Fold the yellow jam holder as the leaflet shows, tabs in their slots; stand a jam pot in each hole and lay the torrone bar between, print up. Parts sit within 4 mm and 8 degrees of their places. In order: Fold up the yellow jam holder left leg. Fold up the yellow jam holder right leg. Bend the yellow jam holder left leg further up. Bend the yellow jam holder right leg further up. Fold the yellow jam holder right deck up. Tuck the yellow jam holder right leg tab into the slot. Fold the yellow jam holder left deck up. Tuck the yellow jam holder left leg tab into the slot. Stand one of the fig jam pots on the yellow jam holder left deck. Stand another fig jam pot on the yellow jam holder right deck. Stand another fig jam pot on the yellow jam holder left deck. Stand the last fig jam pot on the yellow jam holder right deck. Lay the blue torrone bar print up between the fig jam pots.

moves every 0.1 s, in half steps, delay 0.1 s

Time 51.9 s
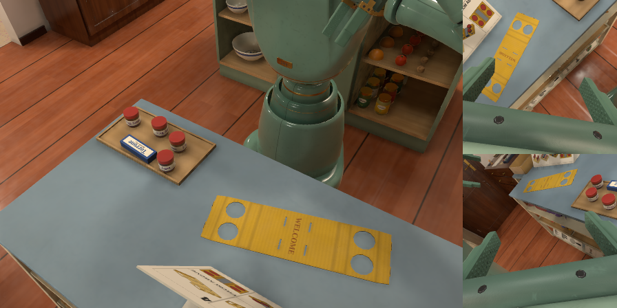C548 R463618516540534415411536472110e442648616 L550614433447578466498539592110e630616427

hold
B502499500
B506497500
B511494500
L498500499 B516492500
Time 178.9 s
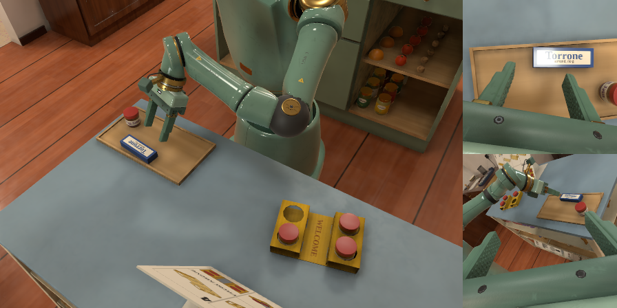C548 R432618526522534408407536492110e431648629 L444675435462588470439501579062e523645412

L435496582501514503500
L434498584500514500500
L435498587500516500500
L441496581501514503500
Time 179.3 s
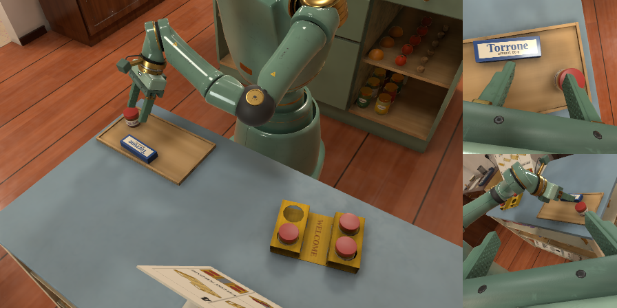C548 R432618526522534408407536491110e431648629 L430675453459588474448501585062e506645423

L462496550501508503500
L488498516
hold
hold
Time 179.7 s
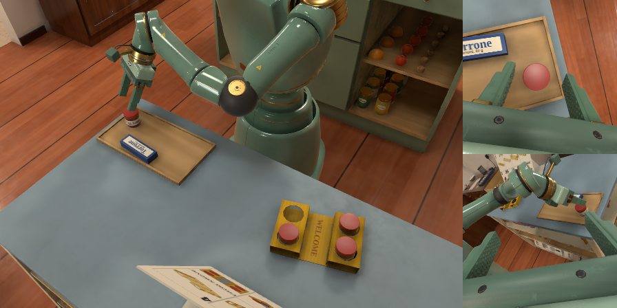C548 R432618526522534408407536491110e431648629 L425674459458587476451500587062e501645428

L502522501
L502544501
L501552498
L501544498e512532507
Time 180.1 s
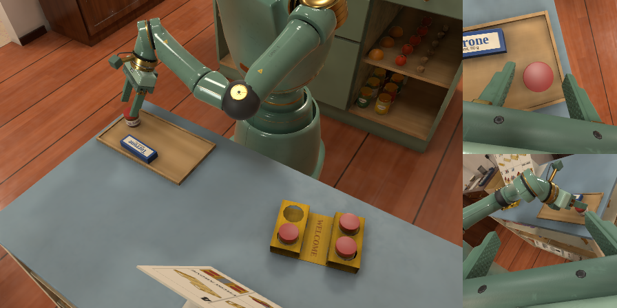C548 R432618526522534408407537491110e431648629 L425682459457587476451500587062e503649428

L502526501
L502508501
hold
L500498500500500500468
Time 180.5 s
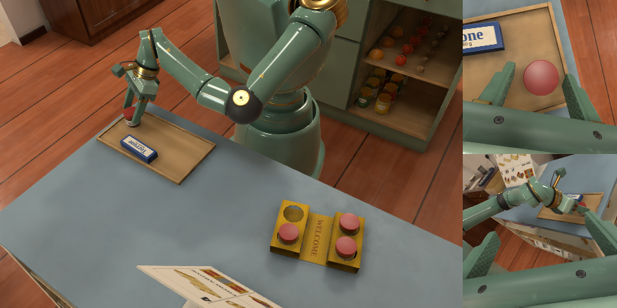C548 R432618526522534408407536491110e431648629 L425686459457587476451500587062e504652429

L500498500
hold
hold
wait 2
L504458498
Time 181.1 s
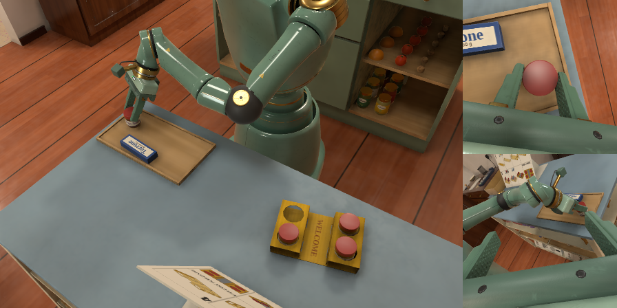C548 R432618526522534408407536491110e431648629 L425685459457587476451500587041e504652429

L510422495
L525422482500498500500
L541444469500494500500
L559468454500492500500
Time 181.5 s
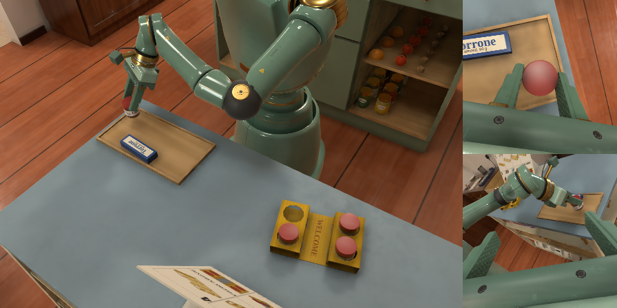C548 R432618526522533408407536491110e431648629 L428672457457587476450500587041e505644424

L573486442498490499500
L582496436498490499500
L585498435499488497500e583498453
L585500435501488498500
